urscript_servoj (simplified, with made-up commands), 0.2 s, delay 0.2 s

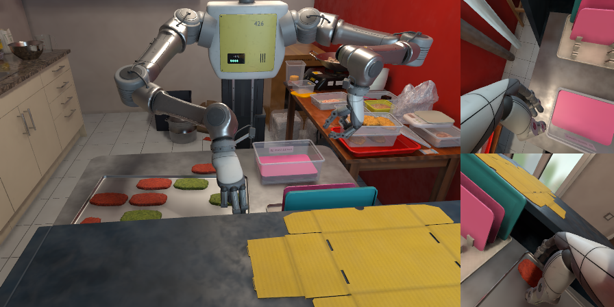R joints 62 37 -73 90 36 -62 68, 753 -90 83, 2 0 -100, 99 14 2, 65, tips 12 10 134, 26 91 135, 7 92 135, -11 43 71. L joints 46 72 -47 131 91 -91 121, 465 244 162, -44 -57 -69, -38 -58 72, 17, tips 16 -34 134, 25 -67 135, 7 -67 135, -11 -43 71. Torso joints 841. Base. Camera 1420 -132 614, -87 4 -48, 5 100 -1
right: servoj([1.0891, 0.6522, -1.2743, 1.5662, 0.6294, -1.0793, 1.1850])
right: rq_move(94)
right: set_thumb([0.012, 0.010, 0.134])
right: set_index([0.026, 0.091, 0.135])
right: set_middle([0.007, 0.092, 0.135])
right: set_ring([-0.011, 0.043, 0.071])
left: servoj([0.8026, 1.2548, -0.8135, 2.2873, 1.5855, -1.5864, 2.1082])
left: rq_move(214)
left: set_thumb([0.016, -0.034, 0.134])
left: set_index([0.025, -0.067, 0.135])
left: set_middle([0.007, -0.067, 0.135])
left: set_ring([-0.011, -0.043, 0.071])
set_torso([0.841])
set_base([0.000, 0.000, 0.0000])

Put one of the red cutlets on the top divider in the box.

right: servoj([1.0832, 0.5783, -1.2605, 1.3877, 0.5863, -1.1051, 1.2740])
right: set_ring([-0.011, 0.043, 0.072])
left: servoj([0.8034, 1.2557, -0.8124, 2.2884, 1.5873, -1.5868, 2.1089])
left: set_middle([0.007, -0.068, 0.135])
left: set_ring([-0.011, -0.043, 0.070])
